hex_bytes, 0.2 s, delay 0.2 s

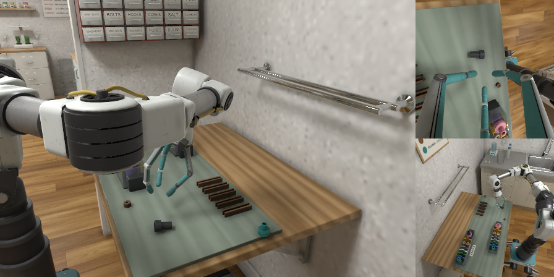R -128 442 732, -31 95 -5, -92 -28 28, 42, tips 0 -28 200, 23 14 199, -24 14 200. Base. Camera 1332, 0 38 93, 100 0 0

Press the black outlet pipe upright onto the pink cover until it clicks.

85079E7FD7DD80E80BC27800800800800800800800800800800800800
